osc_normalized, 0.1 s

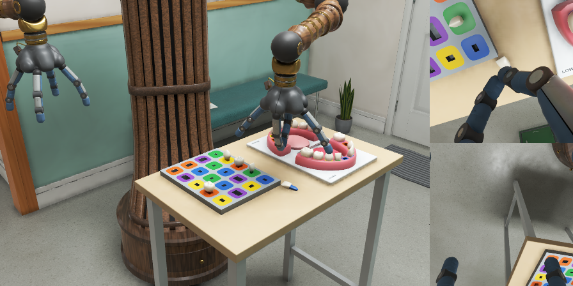R 557 -377 231, 0 0 -100, 0 100 0, 195, tips 0 -110 179, 109 0 179, 0 109 179, -109 0 179. L 736 293 127, 0 0 -100, -82 57 0, 0, tips 0 8 179, 136 0 166, 0 -8 179, -135 0 166. Base. Camera 1859 -44 689, -89 11 -43, 13 99 -2

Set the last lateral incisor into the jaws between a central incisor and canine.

[0.000, 0.000, 0.000, 0.000, 0.000, 0.000, -1.00, 0.000, 0.000, 0.000, 0.000, 0.000, 0.000, 0.000, 0.000, 0.000, 0.000, 0.000, 0.000, -0.020, -0.034, -0.002, 0.000, 0.000, 0.090, 0.92, 0.000, 0.039, 0.003, 0.021, 0.000, -0.019, 0.000, -0.041, 0.006, -0.029, 0.000, -0.025, 0.000, 0.000, 0.000]
